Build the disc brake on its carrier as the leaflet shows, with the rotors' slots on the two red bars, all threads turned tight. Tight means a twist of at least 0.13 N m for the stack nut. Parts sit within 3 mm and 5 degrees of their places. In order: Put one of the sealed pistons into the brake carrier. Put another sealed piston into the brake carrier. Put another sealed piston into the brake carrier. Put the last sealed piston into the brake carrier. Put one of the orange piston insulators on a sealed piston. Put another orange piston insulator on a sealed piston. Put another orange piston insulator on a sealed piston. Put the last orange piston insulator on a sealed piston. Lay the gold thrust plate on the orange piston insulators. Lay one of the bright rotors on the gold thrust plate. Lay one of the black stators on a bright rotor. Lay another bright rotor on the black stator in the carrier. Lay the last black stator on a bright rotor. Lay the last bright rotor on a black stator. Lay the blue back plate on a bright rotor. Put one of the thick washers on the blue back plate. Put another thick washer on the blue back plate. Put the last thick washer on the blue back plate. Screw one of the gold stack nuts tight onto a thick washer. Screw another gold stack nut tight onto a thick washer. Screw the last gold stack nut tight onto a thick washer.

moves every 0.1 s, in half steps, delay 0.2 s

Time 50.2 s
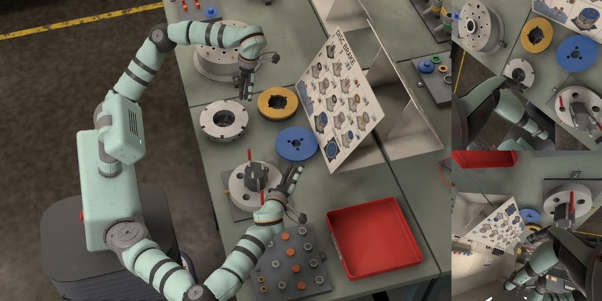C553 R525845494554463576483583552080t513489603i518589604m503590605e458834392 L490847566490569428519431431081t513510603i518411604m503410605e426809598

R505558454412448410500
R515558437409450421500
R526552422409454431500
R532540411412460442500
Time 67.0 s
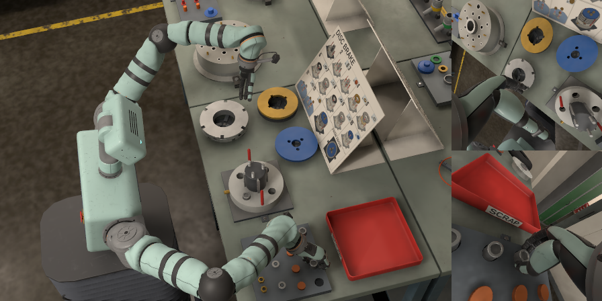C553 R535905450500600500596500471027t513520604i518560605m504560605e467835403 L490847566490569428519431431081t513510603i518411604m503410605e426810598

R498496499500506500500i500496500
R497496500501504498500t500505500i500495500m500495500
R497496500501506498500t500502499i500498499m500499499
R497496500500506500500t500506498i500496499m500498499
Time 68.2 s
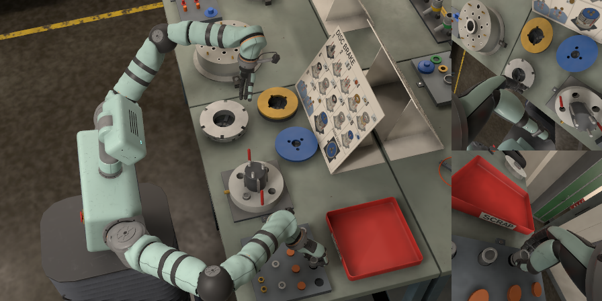C553 R535899450501600500594500465018t513524604i517555605m504555605e466832403 L490847566490569428519431431081t513510603i518411604m503410605e426810598

R473448561500504500500
R467448580500506500500
R461448593499506502500
R459448599499506502500
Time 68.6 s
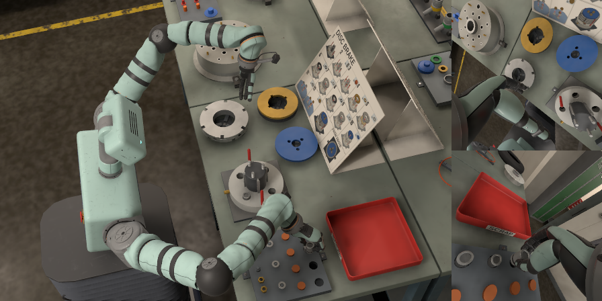C553 R532888459501600500593500463018t513524604i517554605m504555605e467827407 L490847566490569428519431430081t513510603i518411604m503410605e426810598

R457448601500506500500
R456448602500508500500
R455452601500508500500
R456458602500506500500
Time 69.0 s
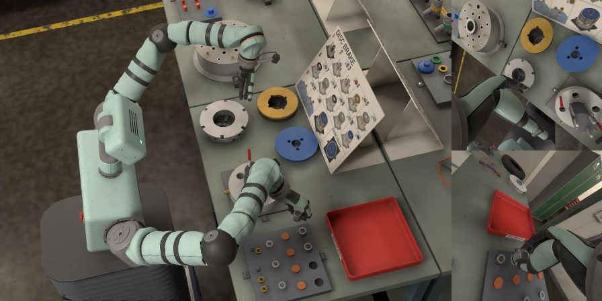C553 R523877480500600500591500458018t513524604i517554605m504555605e470819423 L490847566490569428519431431081t513510603i518411604m503410605e426810598

R456466602500506500500
R456474605501506498500
R456486605501506498500
R456498602500506500500
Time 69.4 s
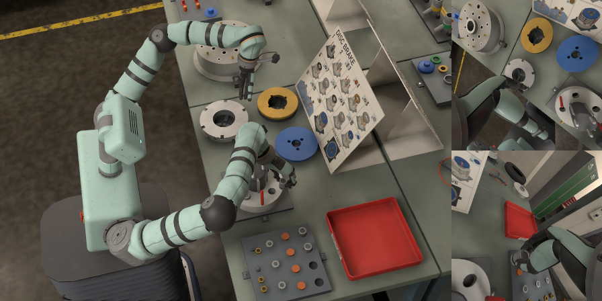C553 R514869503500600499588500453018t513524604i517554605m504555605e470813444 L490847566490569428519431431081t513510603i518411604m503410605e426810598

R461516588501506498500
R468536570503506500500
R479558548
R485576529 Lt499512497
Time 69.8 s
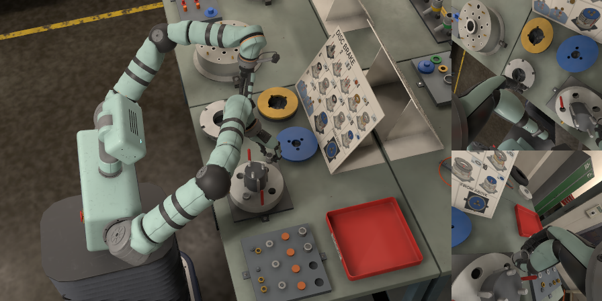C553 R505869526501600499586499448018t513524604i517554605m504555605e466813466 L490847566490569428519431431081t513510603i518411604m503410605e426810598

R491584513491502498500e513554540 Lt499525495
R495580503e510552538 Lt497537492
R497554497 Lt498518495
R495530496 Lt500502499
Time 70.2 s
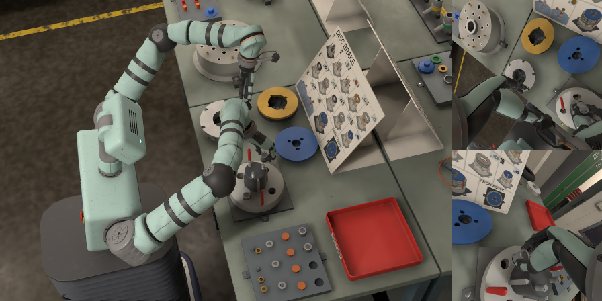C553 R502883534499600506585504448018t513524604i517554605m504555605e470823471 L490847566490569428519431431075t515498606i518411604m503410605e426810598

R498512496 Lt500495502
hold
hold
hold
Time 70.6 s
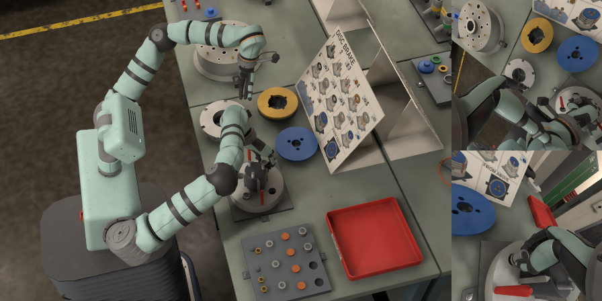C553 R502892534500600500585500447018t513524604i517554605m504555605e471827475 L490847566490569428519431431081t513514602i518411604m503410605e426809598

hold
hold
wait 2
R500496494
hold
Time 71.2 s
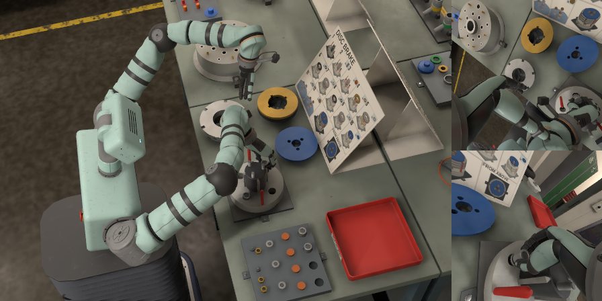C553 R502892534500600500584500446018t513524604i517554605m504555605e471827475 L490847566490569428519431431081t513511603i518411604m503410605e426809598

hold
hold
R498500496
R500506497
R500510497
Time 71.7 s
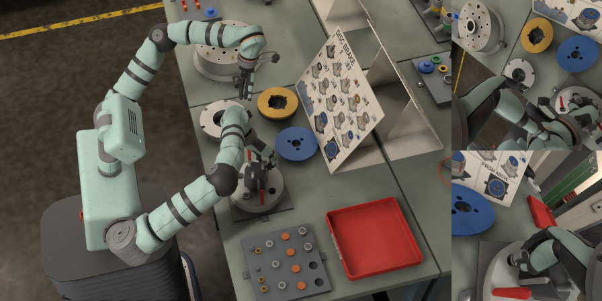C553 R502892534500600500584500446018t513524604i517554605m504555605e471827475 L490847566490569428519431431081t513511603i518411604m503410605e426809598

R498514499
R498518499
R497520497
R497516497
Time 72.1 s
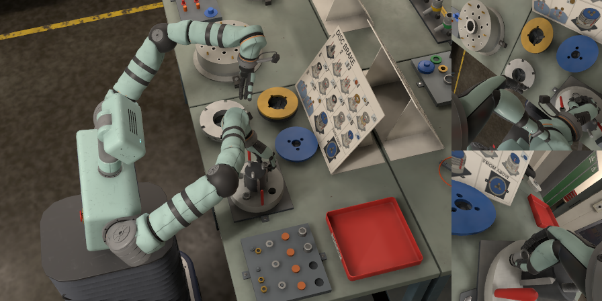C553 R503895534500600500584500446018t513524604i517554605m504555605e471829475 L490847566490569428519431431081t513511603i518411604m503410605e426809598

R500512497
hold
hold
hold
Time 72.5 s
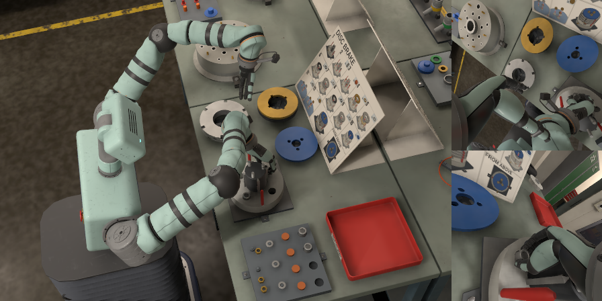C553 R503899534500600500584500446018t513524604i517554605m504555605e472831476 L490847566490569428519431431081t513511603i518411604m503410605e426809598

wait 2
R497498497500498500500t500505499i500497500m500499500
R497498497500494500500t500501500i500499500m500499500
R498498496500494500500t500499500i500501500m500501500
R500496497500494500500t500498500i500502500m500502500
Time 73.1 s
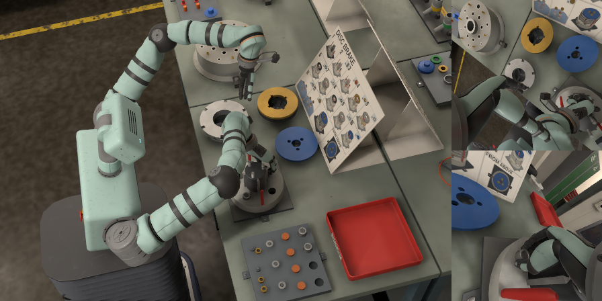C553 R503899534500600500585500447018t513524604i517555605m504555605e472831476 L490847566490569428519431431081t513511603i518411604m503410605e426809598

R498486499t500498500i500502500m500503500
R497470497t500497500i500503500m500503500
R497444497t500494500i500505500m500505500
R498424496
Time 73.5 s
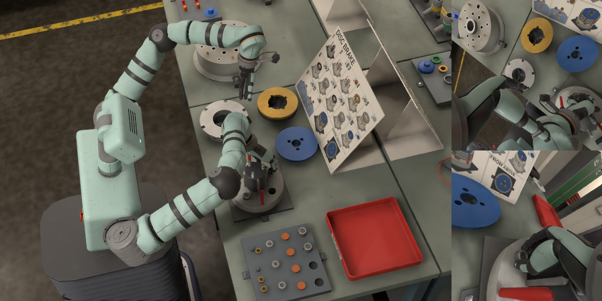C553 R503898534500600500587500450022t513522605i517557605m504557605e472831475 L490847566490569428519431431081t513511603i518411604m503410605e426809598

R501408490500498500500i500503500
R504404480500494500500
R514418459500486500500
R524438439500478500500e510474424
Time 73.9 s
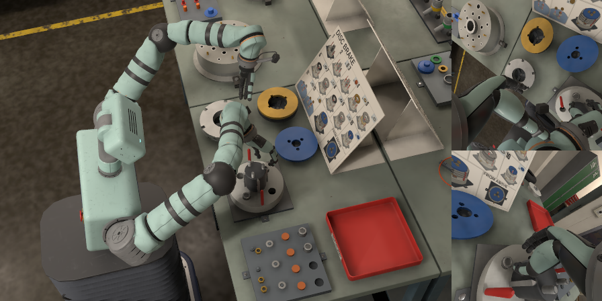C553 R503883533500600500587500451032t513517605i517561605m504562605e469821473 L490847566490569428519431431081t513511603i518411604m503410605e426809598

R534464415500470500500
R541486398500464500500
R544502392500460500500
R544516392500460500500
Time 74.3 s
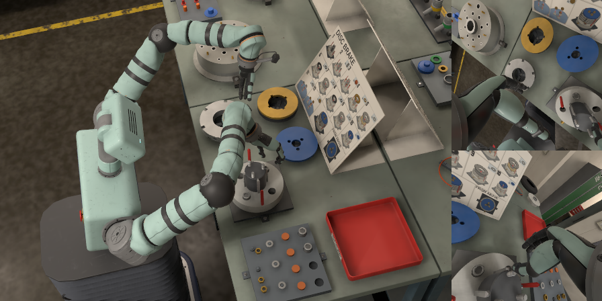C553 R508870521500600500594500466033t513516605i517562605m504562605e470814455 L490847566490569428519431431081t513511603i518411604m503410605e426810598

R542532396499462502500
R541544398499464502500
R541554401500464500500
R540560405500464500500
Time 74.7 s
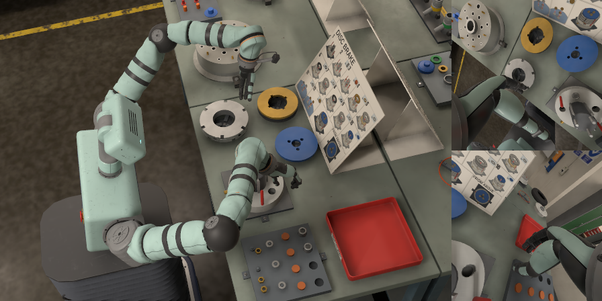C553 R518874497500600500600500496033t513516605i517562605m504562605e471819427 L490847566490569428519431431081t513511603i518411604m503410605e426810598

R536564410500466500500
R534562415500470500500
R528554429500474500500
R519546448500480500500
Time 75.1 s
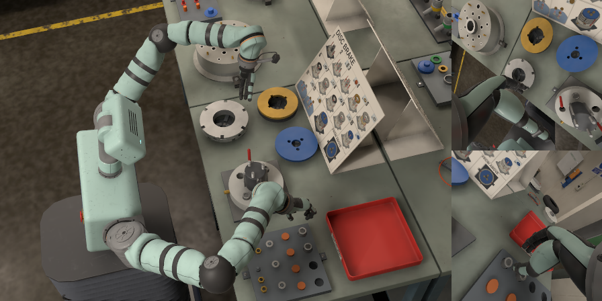C553 R527887476500600500597500523033t513516605i517562605m504562605e468830406 L490847566490569428519431431081t513511603i518411604m503410605e426810598

R512532468500488500500
R505520485
R500508494
hold
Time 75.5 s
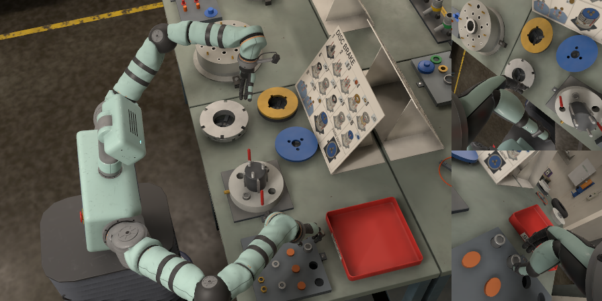C553 R532898464500600500592500538033t513516605i517562605m504562605e465837398 L490847566490569428519431430081t513511603i518411604m503410605e426810598

hold
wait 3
R499496502
R498496506
hold
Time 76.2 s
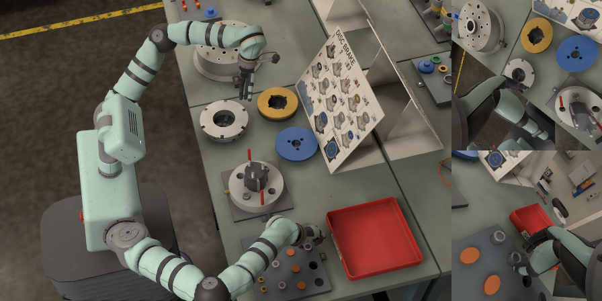C553 R532900463500600500592500538033t513516605i517562605m504562605e465837398 L490847566490569428519431431081t513511603i518411604m503410605e426810598

hold
hold
R497504500501498498500t500504500i500498500m500499500
R497510500t500508499i500495499m500497499
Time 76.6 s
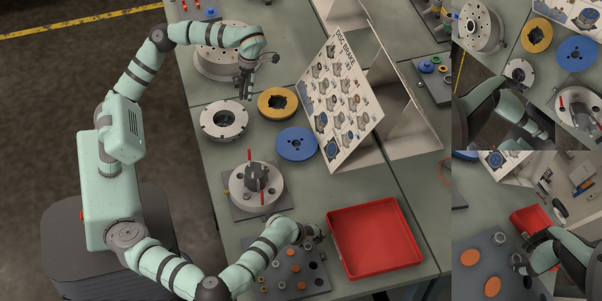C553 R532899464500600500592500538033t513516605i517562605m504562605e465837398 L490847566490569428519431431081t513511603i518411604m503410605e426810598

R497516500t500503500i500498500m500499500
R496522502t500499500m500499500
R496518502
R497510500
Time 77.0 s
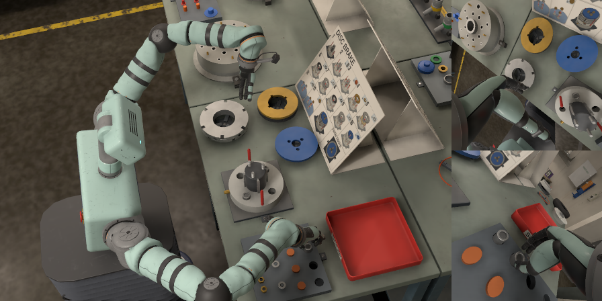C553 R532903464500600500592499539026t513521604i517559605m504561605e465838398 L490847566490569428519431431081t513511603i518411604m503410605e426810598

hold
hold
hold
R497496500500498500500t500505500i500495500m500495500
R497496500500496500500
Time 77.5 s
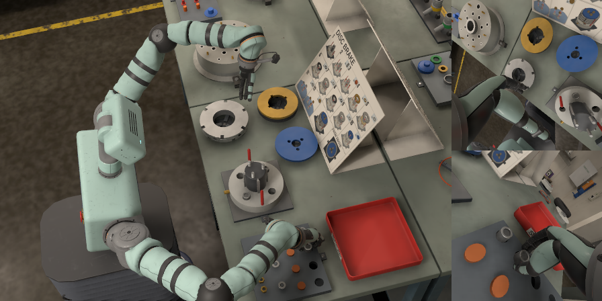C553 R532905464500600500592499539029t513519604i517560605m504560605e466840398 L490847566490569428519431431081t513511603i518411604m503410605e426810598

R497496500500494500500i500495500m500495500
R497498500498494499500t499500500i500499500m500499500
R497498500498494499500t500504499i500497499m500499499
R497496500500496500500t500508498i500495498m500498499
